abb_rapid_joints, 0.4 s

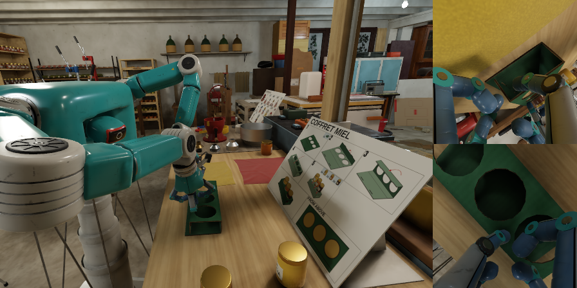R joints 71 54 -74 115 -100 66 -25, 421 -129 858, 9 29 -95, 19 -94 -27, 7, tips 0 -1 124, 19 0 91, 0 20 91, -20 0 91. L joints 110 35 -136 126 -25 -33 44, 382 43 840, 31 -65 -69, 90 43 0, 19, tips 0 21 120, 19 0 91, 0 -11 123, -19 0 91. Torso joints 405. Base. Camera 540 -684 1219, -9 95 -31, 100 8 -3
T_ROB_R: MoveAbsJ [71.4,54.3,-73.7,114.9,-99.7,65.7,-25.1], vmax, fine, tool0;
T_ROB_R: g_MoveTo 7.1;
T_ROB_R: Set_thumb [0.0,-0.6,124.1];
T_ROB_R: Set_index [19.0,0.0,91.0];
T_ROB_R: Set_middle [0.0,19.9,91.2];
T_ROB_R: Set_ring [-19.5,0.0,91.1];
T_ROB_L: MoveAbsJ [110.0,35.2,-136.3,126.0,-24.8,-32.5,44.4], vmax, fine, tool0;
T_ROB_L: g_MoveTo 19.0;
T_ROB_L: Set_thumb [0.0,20.9,120.0];
T_ROB_L: Set_index [19.5,0.0,90.6];
T_ROB_L: Set_middle [0.0,-11.5,123.0];
T_ROB_L: Set_ring [-19.4,0.0,90.7];
Set_torso [405.4];
Set_base [0.0,0.0,0.0];

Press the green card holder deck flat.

T_ROB_R: MoveAbsJ [71.2,54.1,-73.9,114.9,-100.1,65.5,-25.0], vmax, fine, tool0;
T_ROB_R: g_MoveTo 6.6;
T_ROB_R: Set_thumb [0.0,0.1,122.9];
T_ROB_R: Set_index [18.8,0.0,91.6];
T_ROB_R: Set_middle [0.0,19.6,91.9];
T_ROB_R: Set_ring [-19.7,0.0,91.5];
T_ROB_L: g_MoveTo 18.9;
T_ROB_L: Set_index [19.6,0.0,90.5];
T_ROB_L: Set_middle [0.0,-11.1,123.0];
T_ROB_L: Set_ring [-19.8,0.0,90.6];
